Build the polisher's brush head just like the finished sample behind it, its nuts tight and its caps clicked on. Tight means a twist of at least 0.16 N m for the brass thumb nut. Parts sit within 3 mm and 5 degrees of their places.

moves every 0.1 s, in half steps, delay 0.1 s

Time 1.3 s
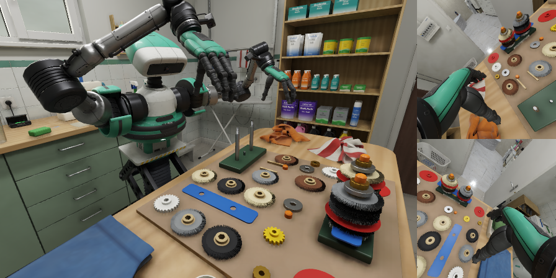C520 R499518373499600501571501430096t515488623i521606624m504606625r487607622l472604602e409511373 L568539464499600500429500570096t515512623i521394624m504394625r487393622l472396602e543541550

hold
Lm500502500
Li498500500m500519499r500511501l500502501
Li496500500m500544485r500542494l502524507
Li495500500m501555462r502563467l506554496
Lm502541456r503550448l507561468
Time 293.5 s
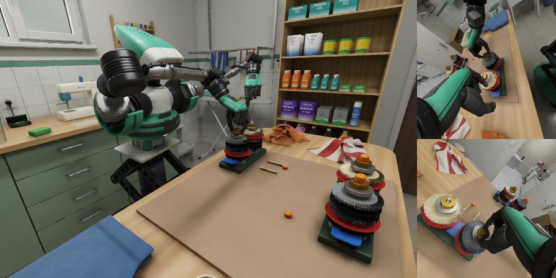C520 R523562439500600501576501435016t513525624i516568625m506545563r490542556l478541551e447504391 L544547491500600500523500597028t515483624i515424625m506456574r490459566l478461560e516527583

R502498501500616500500
R502496501499604502500t505513497i501491498r500501500l500501500
R502496501499564502500t501504499i500497499r500501500l500501500
R503496499499514502500t500499500i500501500r500499500l500499500e507496516
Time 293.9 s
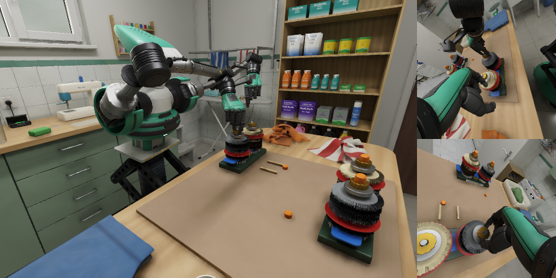C520 R523562439501600500518500402017t511524624i515568625m506545563r490543556l478542551e458502405 L544548491500600500523500597028t515483624i515424625m506456574r490459566l478461560e516527583

R503498499499454502500t501499500i500501500r500499500l500499500
R500498500499408502500t502499500i500501500
R498498499499390502500i500501500e436512421
R498500499499386502500t500501500
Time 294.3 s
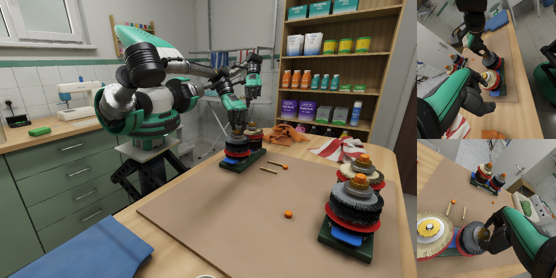C520 R524562439500600500565500424021t512521624i515569625m506545563r490542556l478541551e450502395 L544548491500600500523500597028t515483624i515424625m506456574r490459566l478461560e516528583

R498500499499384502500i500499500e431538418
R499500497500386500500t500502500
R499498497502388501500
R500502500502390501500t500502499e463562452
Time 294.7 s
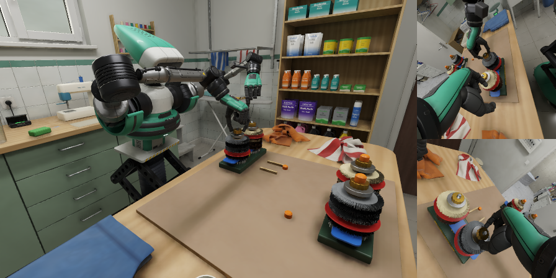C520 R524562439500600499600500496020t512522624i515569625m506545563r490542556l478541551e438512380 L544547491500600500523500597028t515483624i515424625m506456574r490459566l478461560e516527583

R501500498502392501500
R500500500500394500500e505568478
R500500500502394501500
R499502502502392501500i501499500
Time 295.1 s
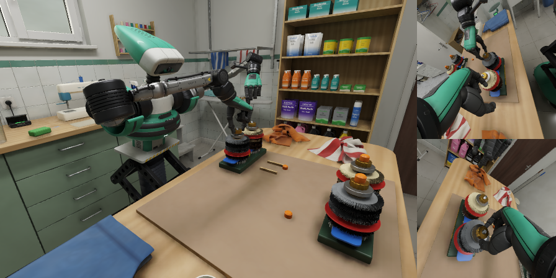C520 R524562439500600499574501567019t513523624i515570625m506545563r490542556l478541551e438525376 L544548491500600500523500597028t515483624i515424625m506456574r490459566l478461560e516528583

R499500502502388501500t500499501
R499500502501386503500
R499500502501386503500i501497499e581518556
R499500502502386501500t503502500i500499500m500499505r500499504l501499504e580500567
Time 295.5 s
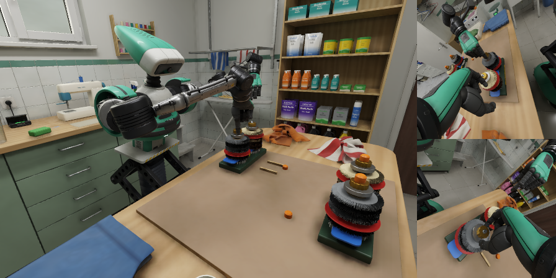C520 R524562439500600500502500600021t512522624i516571625m506545563r490542556l478541551e453533383 L544548491500600500523500597028t515483624i515424625m506456574r490459566l478461560e516528583

R497500501500418500500t502506500i499500500m500499511r500499510l501498508
Rt502506500i499501500
Rt501501500i500499500
R498498499500502500500t501507498i501492498m500500501r499500500
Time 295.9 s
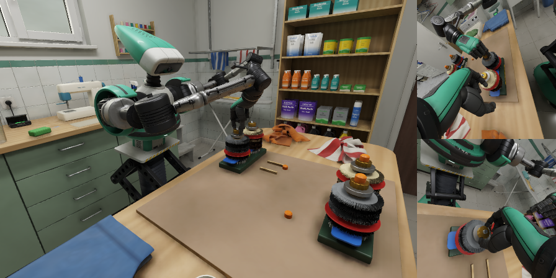C520 R524562439500600500467500594017t514525625i515572625m506543573r490540566l479539559e460532390 L544548491500600500523500597028t515483624i515424625m506456574r490459566l478461560e516528583

R500498500500534500500t501510497i501488497m500500497r500500497l501500497
R500500500500578500500t501509498i501490498r500500497e439490448
R499498497500606500500m500500497r500500497
R499498497501614498500t501511497i501490498m500500497r500500497l501501497
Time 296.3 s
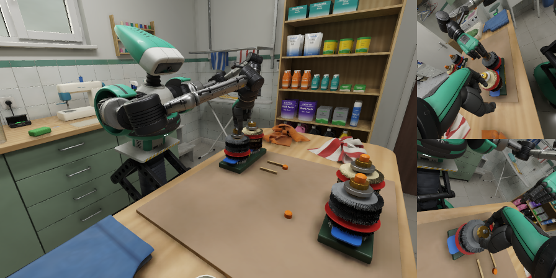C520 R524562439500600499512501599016t515526624i516570625m506543570r490540563l479539556e450530382 L544547491500600500523500597028t515483624i515424625m506456574r490459566l478461560e516527583

R501498498501614498500t502512497i501487497m500500497e423470457
R503498499501612498500t502514497i501486497m500500497r500500497l500500498
R502498501501608498500t502516496i502484496m500500497r500500497l500500498
R500496500502606496500m500500497e467442502
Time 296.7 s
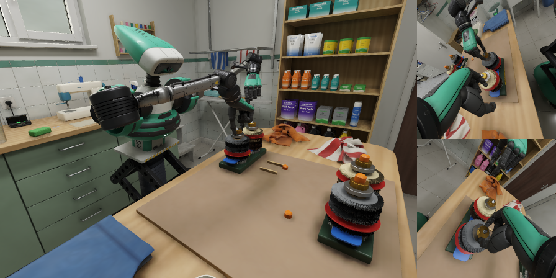C520 R524562439499600500580501560016t515525624i516569625m506543567r490540559l479539554e437523376 L544547491500600500523500597028t515483624i515424625m506456574r490459566l478461560e516528583

R500496500501606498500m500500497r500501498l500501498
R502496501501606498500t501518495m500501498e511432534
R502496501501608498500
R502496501501612498500t502517495m500501499r499501499l500501499
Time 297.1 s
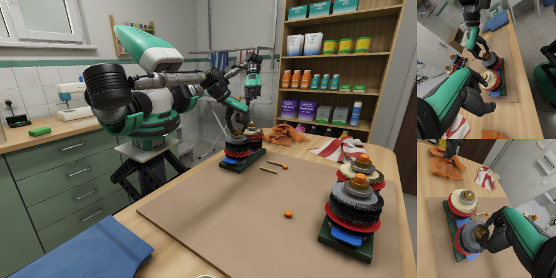C520 R523563439500600501600500497016t514525624i516568625m506544564r491541558l479540552e436513379 L544547491500600500523500597028t515483624i515424625m506456574r490459566l478461560e516528583

R504496500500616500500e564448574
R504496500500616500500
R502496501497616501500t505518496i501488497r500501499l500501500e569468586
R502496501499616502500
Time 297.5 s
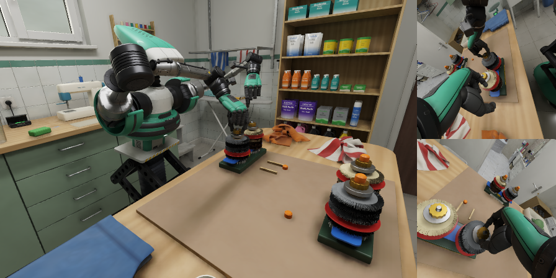C520 R523563439500600501557501418017t512524624i516567625m506545563r490542557l478541551e451502397 L544547491500600500523500597028t515483624i515424625m506456574r490459566l478461560e516528583

R502496501499598502500t503511498i500493498e557494575
R502496501499554502500t500502500i500499500r500499500l500499500
R502496501500500500500t500499500i501500500
R501498498500442500500t501498500i501501500
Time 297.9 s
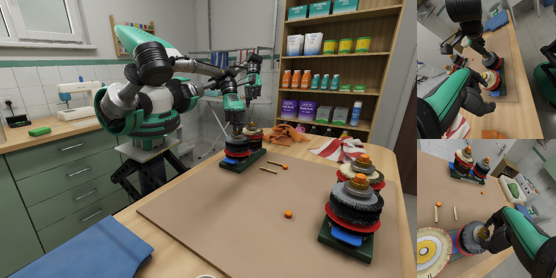C520 R524562439501600500521500402019t511523625i516568625m506545563r490541556l478541551e458501405 L544548491500600500523500597028t515483624i515424625m506456574r490459566l478461560e516528583

R499498497499404502500e447502434
R498500499499388502500
R498500499499386502500i500499500
R498502499499384502500t500502500e433544419
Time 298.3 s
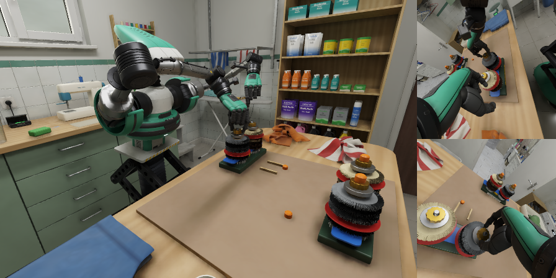C520 R524562439500600500582500442021t512520625i516569625m506545563r490541556l478541551e446504390 L544547491500600500523500597028t515483624i515424625m506456574r490459566l478461560e516528583

R498502499500386500500t500503499
R500500500500388500500
R500500500502390501500e465556456
R500500500502394501500
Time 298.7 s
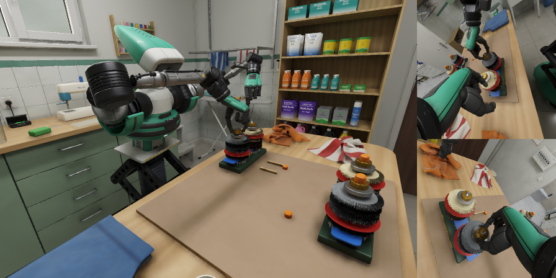C520 R524562439500600499598500520019t512522624i516569625m506545563r490541556l478541551e436515378 L544547491500600500523500597028t515483624i515424625m506456574r490459566l478461560e516528583

R500500500502398501500e512576479 Le500498500
R500502500502394501500e537596491
R500502500502390501500t500500501i500498499
R498502499502386501500
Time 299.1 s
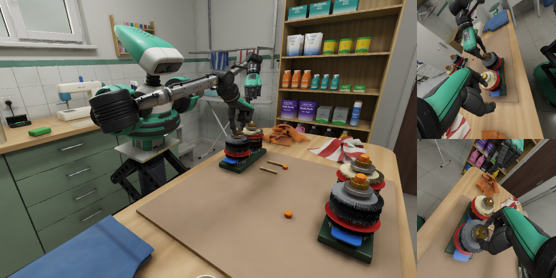C520 R524562439500600499557500582019t512523624i516570625m506545563r490541556l478541551e442531376 L544548491500600500523500597028t515483624i515424625m506456574r490459566l478461560e516528583

R497500501499384502500t500499500
R496500503499384502500i501496499e582512559
R497500501500390500500t503504500i499500500m500499511r500499510l501498508e578492566
R500500500500428500500t503505500i499502500l501498509
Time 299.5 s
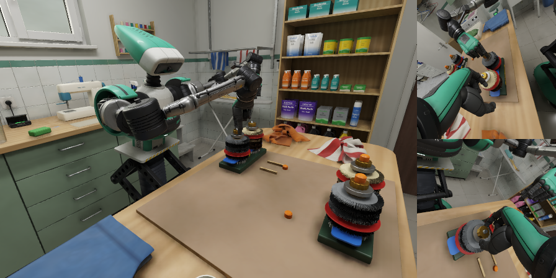C520 R524562440501600500478500598020t513523624i516571625m506544565r490541559l478540553e458534387 L544548491500600500523500597028t515483624i515424625m506456574r490459566l478461560e516528583

hold
R498500499t501501500i500499500
Rt501507498i501491499m500500499r500500499l500500499
Rt501513496i502485497m500500497r500500497l501500497
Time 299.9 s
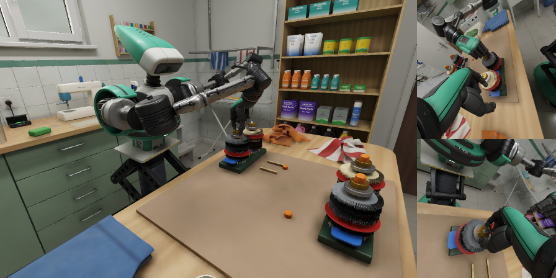C520 R524562439500600500466500594017t515526624i515572625m506543573r490540566l479539560e460534390 L544547491500600500523500597028t515483624i515424625m506456574r490459566l478461560e516528583

Rt501516496i502483497
R498498499500504500500i502484496m500500497r500500497l501501497
R498498499500542500500m500500497r500500497
R501500498500586500500t502516496m500500497r500500497l500500498e437496445
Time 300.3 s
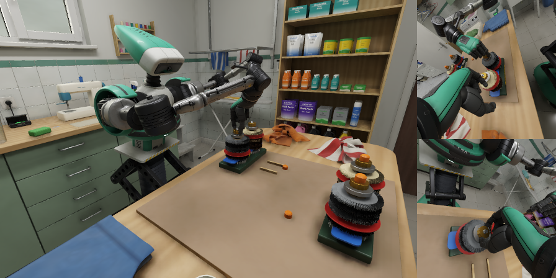C520 R524562440500600500478500597015t514526624i515570625m506544569r490540562l479540556e458534388 L545548491500600500523500597028t515483624i515424625m506456574r490459566l478461560e516528583

R499500497501608498500m500500497r500500497l500500498
R499498497501614498500e418478446
R501498498501614498500m500500497r500501497l500501498
R503498499501612498500
